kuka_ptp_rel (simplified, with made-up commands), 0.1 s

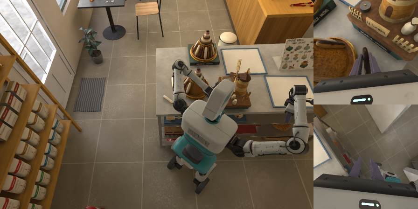R joints 161 44 -130 89 -59 115 117, 381 -365 390, 1 -26 -97, -100 -4 0, 32. L joints 115 43 -124 134 -122 70 98, 452 182 68, 53 5 -85, 2 -100 -4, 24. Torso joints 374. Base. Camera -597 -191 1565, 37 39 -85, 67 -74 -4

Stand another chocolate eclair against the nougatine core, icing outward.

R: PTP_REL {A1 0.00, A2 0.07, A3 -0.02, A4 0.00, A5 -0.04, A6 0.00, A7 -0.05}
L: PTP_REL {A1 1.00, A2 -0.68, A3 0.18, A4 -2.05, A5 5.29, A6 -0.91, A7 -8.44}
L: GRIP(20.5)
